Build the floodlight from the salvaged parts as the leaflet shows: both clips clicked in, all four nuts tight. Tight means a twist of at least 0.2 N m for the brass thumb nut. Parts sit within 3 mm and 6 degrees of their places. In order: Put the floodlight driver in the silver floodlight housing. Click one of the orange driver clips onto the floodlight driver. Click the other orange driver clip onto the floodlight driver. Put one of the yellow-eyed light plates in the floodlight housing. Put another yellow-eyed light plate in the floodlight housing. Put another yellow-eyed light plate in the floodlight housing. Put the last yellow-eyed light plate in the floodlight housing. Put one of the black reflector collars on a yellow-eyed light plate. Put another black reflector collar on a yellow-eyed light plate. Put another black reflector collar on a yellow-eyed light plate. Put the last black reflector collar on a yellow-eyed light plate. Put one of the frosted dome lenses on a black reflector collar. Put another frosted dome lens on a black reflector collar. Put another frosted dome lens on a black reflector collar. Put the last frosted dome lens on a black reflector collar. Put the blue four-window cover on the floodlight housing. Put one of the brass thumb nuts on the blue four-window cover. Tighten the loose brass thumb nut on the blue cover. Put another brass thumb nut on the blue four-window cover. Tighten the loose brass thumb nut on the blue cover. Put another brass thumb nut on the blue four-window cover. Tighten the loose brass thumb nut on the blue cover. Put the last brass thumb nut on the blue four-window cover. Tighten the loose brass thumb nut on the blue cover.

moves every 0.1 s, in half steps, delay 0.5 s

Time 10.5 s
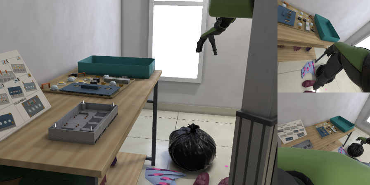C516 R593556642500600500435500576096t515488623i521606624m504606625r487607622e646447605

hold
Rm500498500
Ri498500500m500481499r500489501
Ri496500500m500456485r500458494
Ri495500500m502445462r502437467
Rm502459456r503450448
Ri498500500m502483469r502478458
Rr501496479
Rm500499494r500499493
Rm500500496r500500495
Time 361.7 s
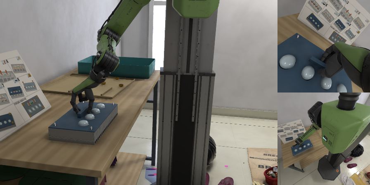C516 R447597517503600499402503521028t515526624i524569625m507568625r490539563e466532585

R501458498501500507500i501497500
R501478498
hold
hold
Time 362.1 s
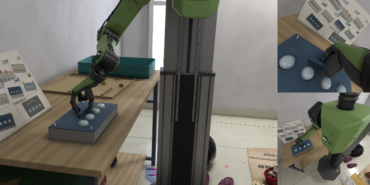C516 R448595518502600499402502521028t515526624i523571625m506568625r490540566e465531586

hold
Rt500496501i500506502m500496498
Rt499485502i497518503m499484486
Rt500472501i496528501m499477469
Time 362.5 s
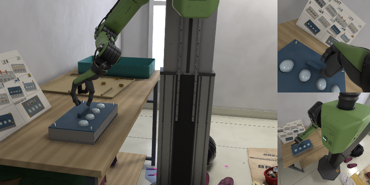C516 R447589517499600499402499521026t515526624i524567625m506568625r490540566e463530585

Rt501470498i493530496m500481457
Rt500476496i494520495m501494469
Rt500487497m501499485
Rm501499494
Ri499501500m500499496
hold
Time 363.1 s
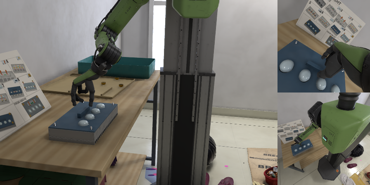C516 R447589517499600499402499521048t515506627i521591628m505547601r490540566e463530585

hold
hold
R498490515498500503500t500511502i500493502
R498482533498498508500i500488502
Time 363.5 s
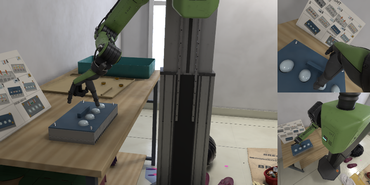C516 R447589517499600499402499521071t515488623i516605623m506543577r490540566e463530585

R493482553497498510500t500514501i500489501
R490486568495498509500t500510500i500488500
R486492579495500509500t500509500i500489500
R484496583498502508500t500509500i500488500
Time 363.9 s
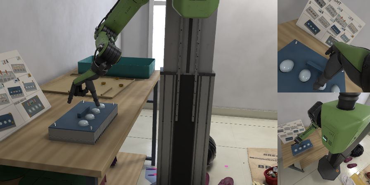C516 R447588518499600499402499521071t515488623i515606624m506543575r490540566e462529586

R484498578499502506500t500510500i500489500
R486500567t500509500i500489500
R487502557t500508500i500495500
R487506548502502501500t500508500i500494500
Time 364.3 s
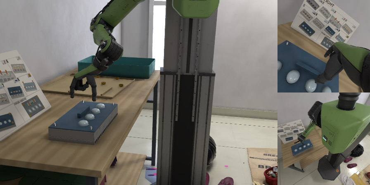C516 R445585530492600496402493520047t515505625i515589626m506543575r490540566e454514596

R490508538502504501500t500503499i500492499m500500499r500500499
R493508528i500497500r500499500
R496506516500502500500t500506499i500495499r500500499
Rt500502500i500502500r500500501
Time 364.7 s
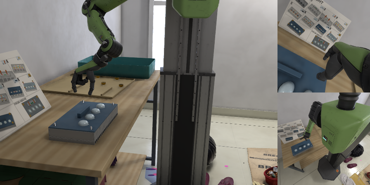C516 R441584546489599495403490521029t515516625i515575626m506543575r490540566e445497599

hold
hold
hold
hold
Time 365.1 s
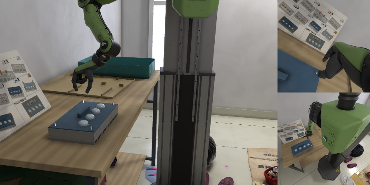C516 R439586553489599495403490523021t515520624i515570625m506543574r490540566e444493599

Rr500500499
R500498500
hold
hold
hold
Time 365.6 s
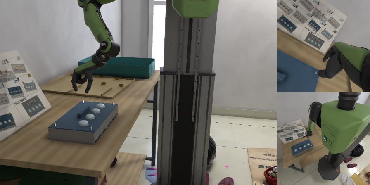C516 R439586553489599495403490524019t515523624i516571625m506543574r490540566e444493599

B500500498
B500500492
B500500482
B500500471
R500500504 B500500461
B500500452
